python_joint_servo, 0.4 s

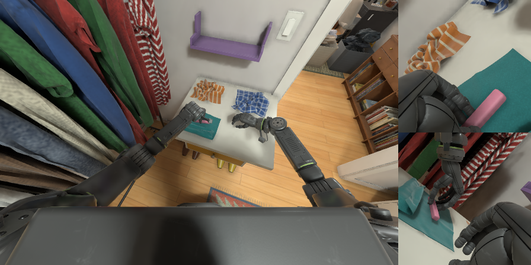R joints 17 35 -21 79 102 -48 -75, 547 -182 878, 28 41 -87, 49 72 50, 14, tips 12 26 104, 18 53 106, 4 53 105, -10 53 102, -23 55 92. L joints 39 3 -48 67 12 -60 29, 599 2 846, 0 0 -100, -96 29 0, 12, tips 13 -26 104, 18 -51 105, 3 -50 105, -10 -47 102, -24 -47 92. Torso joints 799. Base. Head 0 57. Camera 124 25 1457, 54 -1 -84, 0 -100 2
right.servo_j([0.296, 0.614, -0.361, 1.372, 1.784, -0.839, -1.305])
right.gripper.move(0.014)
right.move_thumb(0.012, 0.026, 0.104)
right.move_index(0.018, 0.053, 0.106)
right.move_middle(0.004, 0.053, 0.105)
right.move_ring(-0.010, 0.053, 0.102)
right.move_little(-0.023, 0.055, 0.092)
left.servo_j([0.678, 0.061, -0.840, 1.176, 0.213, -1.049, 0.499])
left.gripper.move(0.012)
left.move_thumb(0.013, -0.026, 0.104)
left.move_index(0.018, -0.051, 0.105)
left.move_middle(0.003, -0.050, 0.105)
left.move_ring(-0.010, -0.047, 0.102)
left.move_little(-0.024, -0.047, 0.092)
torso.move(0.799)
base.move(0.000, 0.000, 0.000)
head.move(0.001, 1.000)

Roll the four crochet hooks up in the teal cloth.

right.move_middle(0.004, 0.053, 0.106)
right.move_ring(-0.011, 0.053, 0.102)
right.move_little(-0.024, 0.055, 0.092)
left.servo_j([0.636, 0.109, -0.848, 1.288, 0.228, -1.054, 0.470])
left.gripper.move(0.000)
left.move_thumb(0.012, -0.037, 0.101)
left.move_index(0.017, -0.045, 0.103)
left.move_middle(0.003, -0.049, 0.105)
left.move_ring(-0.010, -0.044, 0.102)
